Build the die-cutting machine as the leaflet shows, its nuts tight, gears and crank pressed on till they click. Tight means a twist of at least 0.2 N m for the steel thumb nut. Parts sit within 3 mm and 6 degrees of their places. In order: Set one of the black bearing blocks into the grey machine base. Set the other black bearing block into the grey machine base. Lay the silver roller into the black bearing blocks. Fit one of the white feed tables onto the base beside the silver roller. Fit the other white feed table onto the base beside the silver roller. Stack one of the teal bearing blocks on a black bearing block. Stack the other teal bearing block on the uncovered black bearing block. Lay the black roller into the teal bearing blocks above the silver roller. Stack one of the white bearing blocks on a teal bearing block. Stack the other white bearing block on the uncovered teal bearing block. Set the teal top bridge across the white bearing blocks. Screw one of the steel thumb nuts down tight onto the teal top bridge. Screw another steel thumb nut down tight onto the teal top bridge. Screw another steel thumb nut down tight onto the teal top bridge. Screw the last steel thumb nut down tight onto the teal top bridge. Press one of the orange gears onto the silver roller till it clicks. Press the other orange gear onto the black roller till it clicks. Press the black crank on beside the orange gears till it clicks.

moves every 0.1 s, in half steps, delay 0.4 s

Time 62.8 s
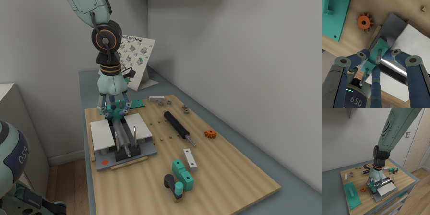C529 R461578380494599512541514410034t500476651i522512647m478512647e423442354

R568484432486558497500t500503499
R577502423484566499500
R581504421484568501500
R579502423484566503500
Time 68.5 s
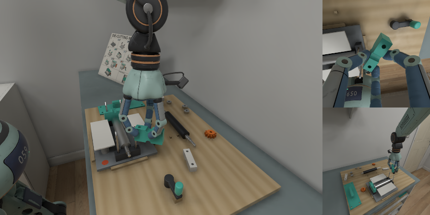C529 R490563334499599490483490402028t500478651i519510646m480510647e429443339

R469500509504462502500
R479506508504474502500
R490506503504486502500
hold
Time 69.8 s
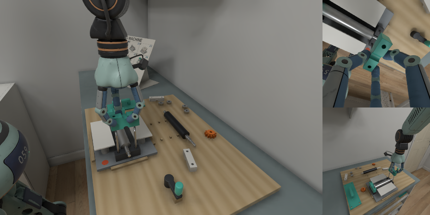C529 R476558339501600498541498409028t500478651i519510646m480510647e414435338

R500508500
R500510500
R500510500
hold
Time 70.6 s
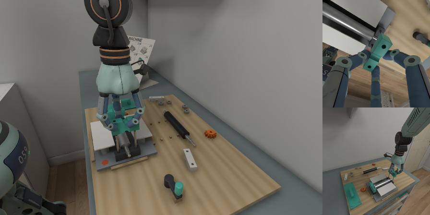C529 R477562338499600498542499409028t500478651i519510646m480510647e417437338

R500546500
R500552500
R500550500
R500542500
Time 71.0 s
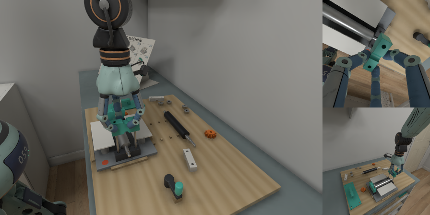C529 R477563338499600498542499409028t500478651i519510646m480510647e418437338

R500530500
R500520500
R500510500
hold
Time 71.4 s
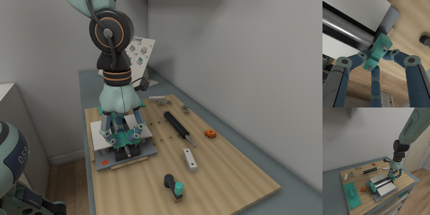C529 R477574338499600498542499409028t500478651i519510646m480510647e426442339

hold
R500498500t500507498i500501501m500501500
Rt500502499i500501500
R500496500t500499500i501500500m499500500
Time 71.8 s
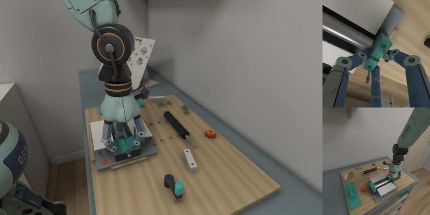C529 R477579338499600498542499409028t500478651i519510646m480510647e429444339

R500494500500498500500t500496500i503500500m497500500
R502476502t500495500i505501500m495501500
R505456507500494500500t500482496i514508500m486508500
R522442524500474500500t500485496i515509500
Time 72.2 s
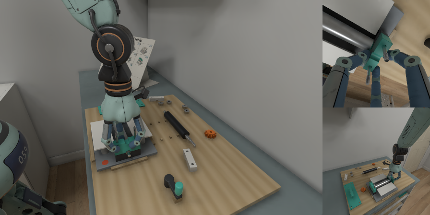C529 R477579339499600498542499409029t500478651i520511647m480511647e429444339

R540442544500454500500t500491496i509506499m494505499
R557456559500442500500t500500498i501501499
R562476566500434500500i497499500
R564504566502432500500t500502500
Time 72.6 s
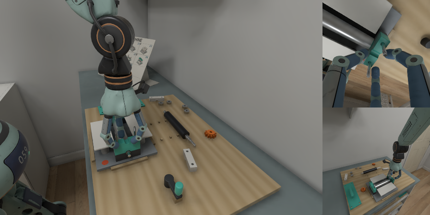C529 R477573339499600498544499410041t500471651i525513647m475513647e426442339

R564528566502432500500
R562540566502432500500
R562542568502432500500
R562540566502434500500
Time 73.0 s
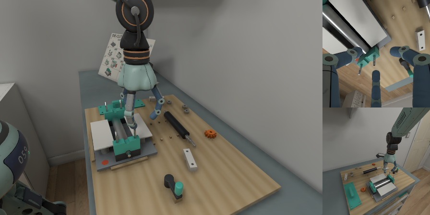C529 R488564351500600498576499435058t500462647i533518646m469518646e426442343

R563540564502434498500
R557538559502438498500
R551534553500444498500
R540526542500456500500
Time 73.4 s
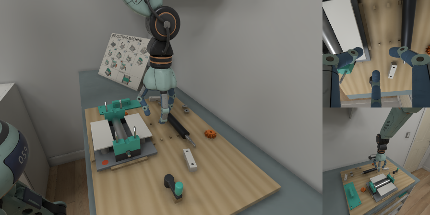C529 R502571365499600499598500481056t500464647i531518647m469518646e438453350

R528516529502470500500
R513508515502484498500
hold
hold
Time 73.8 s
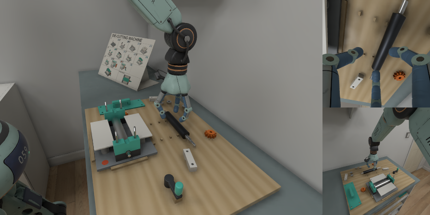C529 R515579378500600499596501527056t500464647i531518647m469518646e448466357

hold
hold
hold
hold
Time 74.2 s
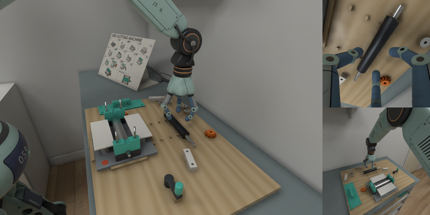C529 R518581382500600500591500541056t500464647i531518647m469518646e450470360

hold
R500500498
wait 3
R502516502
R502530504500500502500
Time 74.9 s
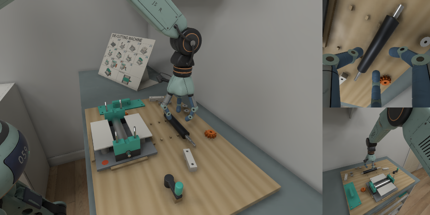C529 R518581382500600500591500541056t500464647i531518647m469518646e450470359

R500538502
R500536500
R500530500
R500522500
R500510500
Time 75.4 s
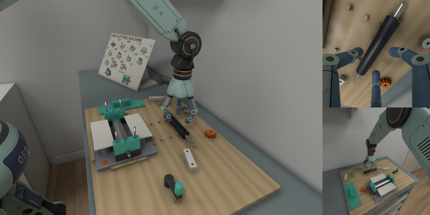C529 R518584382499600500591501541056t500464647i531518647m469518646e451472360

hold
hold
Rt500509502i494496500m507497500
Rt500508503
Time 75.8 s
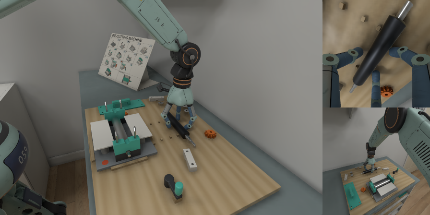C529 R518591382499600500591501541056t500464647i531518647m469518646e454476361

Rt500508503
Rt500511500i497499500
Rt500513500
Rt500514499i497499500
Rt500516497i497498499m500497500
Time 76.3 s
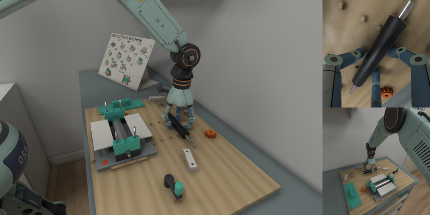C529 R518591382499600500591501541046t500470649i527515647m473516646e454476361

Rt500518495i497496499m500496501
Ri497494498m501494500
Ri497492498m501492500
Ri498491497m501490499
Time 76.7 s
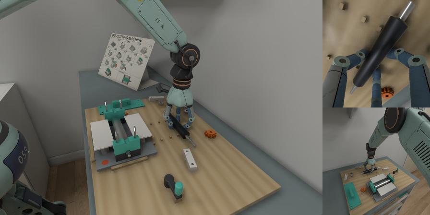C529 R518591382499600500591501541040t500475652i525516647m475516646e454476361

hold
R504498500
R500478500
R490456495
R461440482i500498501m501498498
R432438470i501496501m500498497
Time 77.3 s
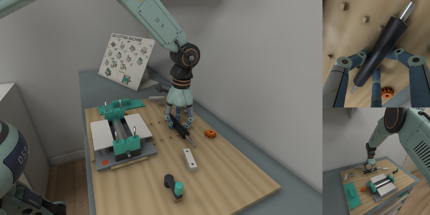C529 R518591382499600500591501541038t500476652i524515646m475515648e454476361

R417438462i501494501m499497497
R413444460i500489500m500492497
R413448460i499486498m500487498
R411450460i497485496m502486499
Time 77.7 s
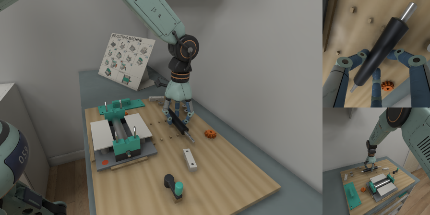C529 R515584380499600500591501541039t500477652i524516646m475516648e449469359

R411452460
R413458460
R419484463
R432516470
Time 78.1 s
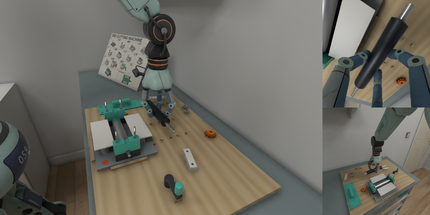C529 R496572372500600500591500541039t500479652i525517648m475518645e435451353

R456534480
R479534490
R492522495
hold
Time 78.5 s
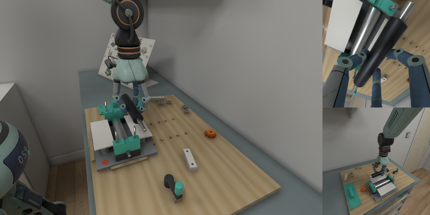C529 R478565364500600500591500541038t500476652i525515647m475515647e421440348

hold
hold
R498504500
R494512499502502500500
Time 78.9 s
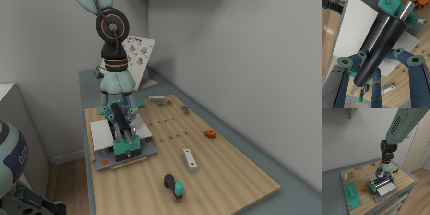C529 R471572361499600500591501541038t500476652i525515647m475515647e421440347

R496518500
R498518500
R500514500
R500508500
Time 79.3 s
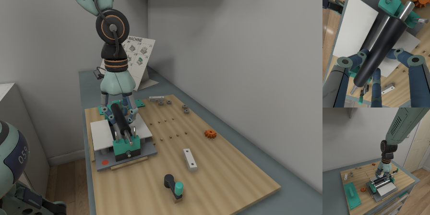C529 R471572361499600500591501541038t500476652i525515647m475515647e422440348

R500504500
hold
hold
R500500500t500509498i500499500m500499500
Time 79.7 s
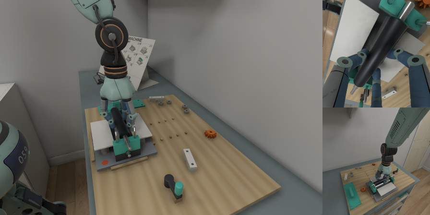C529 R471577361499600501592500540038t500476652i525515647m475515647e424442348

R500498500t500500499i499500500m501500500
Rt500498500i502501500m498501500
R500492500t500496499i504501500m496501500
R502470500t500488497i510504500m490504500
R508448497t500481494i516507499m483508499
R540450483500506500500t500489495i510505499m489505500
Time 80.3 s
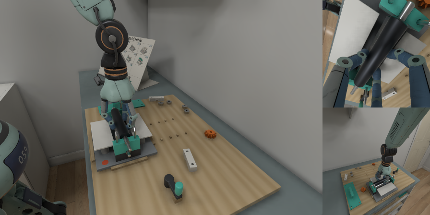C529 R471577361499600501592500540040t500476653i525516647m475517647e425442348

R575462471500510500500t500499497i502501499m497501499
R598480463500512500500t500505499i494497500m505497500
R604492459498514500500t500505500i492496500m508495500
R600512459498514500500
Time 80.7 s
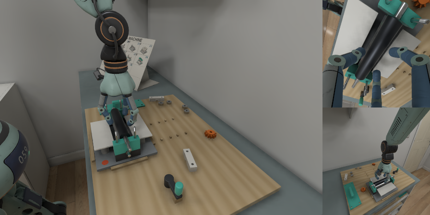C529 R471573361499600501592500540053t500468651i531518647m470519647e421440347

R596530462498512500500i497498500
R594548462500512498500t500501500
R590558464500512498500
R583558467498512498500
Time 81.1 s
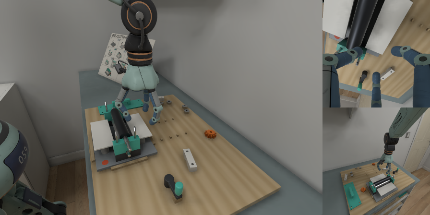C529 R490566353499600501595501531061t500463647i533519647m466520647e428444344

R575554471498512498500
R558542479
R542530484500506498500
R523514492
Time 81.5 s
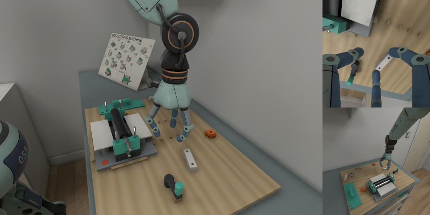C529 R511574345499600501597501523055t500465647i531518647m469518647e444457341

hold
hold
hold
R500512502t500505500i496498500m504497500
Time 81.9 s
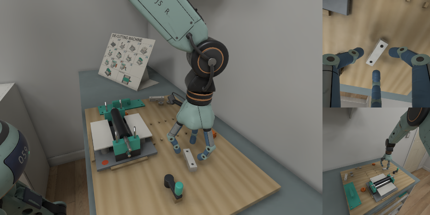C529 R524584340499600500599501516055t500465647i531518647m469518647e454470338

R500524502498500498500
R500528502t500505500i496498500m504498500
R500526500t500503499i497498499m503498499
R500520500t500507498i491495497m509495497
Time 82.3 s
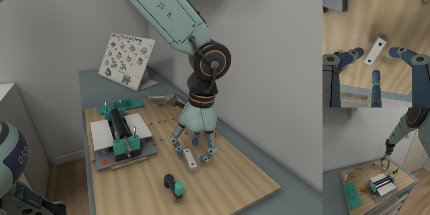C529 R524584339499600500599501516055t500465647i531518647m469518647e455471338

R500516500t500503499i497498499m503498499
Rt500506499i493496498m507496498
Rt500496501i504502502m497502502
Ri504502502
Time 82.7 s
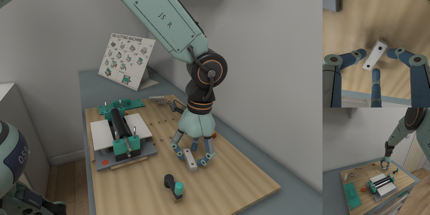C529 R525589340500600499599500516044t500470647i526515646m473515646e456473339

hold
Rt500504502i496498501m503498501
Rt500505501i495497500
Rt500506501
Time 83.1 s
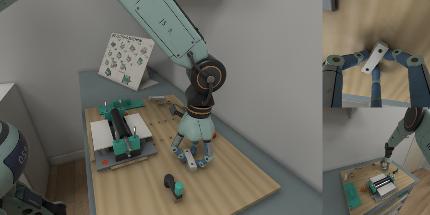C529 R525591340500600499599500516032t500475645i521512645m479512645e457474339

Rt500506501
Rt500506501
Rt500506500
Rt500507500m501499499
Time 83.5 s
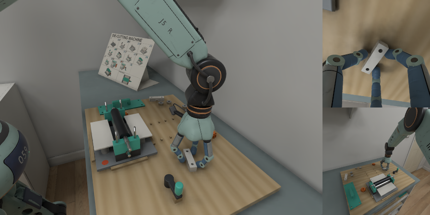C529 R525591340500600499599500516035t500474647i522513647m478512647e457474339

Rt500508499i499498499m502498498
Ri499497499m502497498
Ri498495499m502496498
Ri498494499m502494498
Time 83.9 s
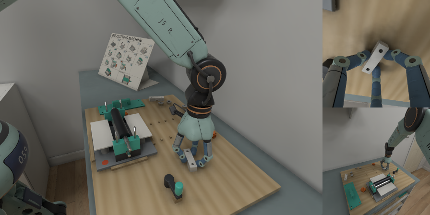C529 R525591340500600499599500516029t500479649i520512647m480512647e457474339

Ri497493499m502492499
hold
R500498500500498500500
R494478499500492500500
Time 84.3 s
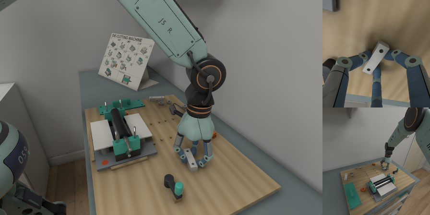C529 R524591340500600499599500516028t500481650i520513647m480513646e457474339

R486456501500484500500
R468444501500464502500
R451444504500446504500
R444446503497436506500
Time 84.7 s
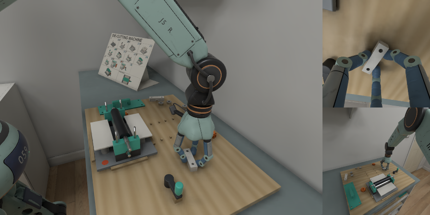C529 R525591340500600499599500516028t500480650i520511647m480511647e457474339

R442448503497436506500
R444450503498436504500
R444448503498434504500
R444448503496436504500
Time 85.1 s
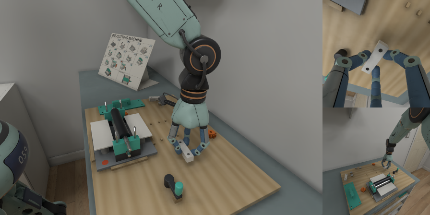C529 R518581340499600499592501540028t500480650i519511647m480511647e451464339

R441452505496436504500
R441462505496436504500
R444474503496434504500
R444488503496434502500
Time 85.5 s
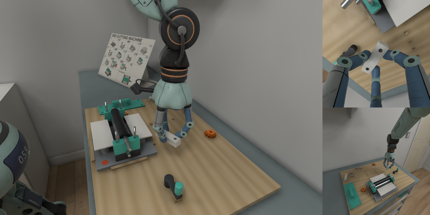C529 R506569341498600497562504578028t500480650i519511647m480511647e440452340

R444498503496436502500
R444502503496440502500
R449504503496444500500
R462506503498456500500
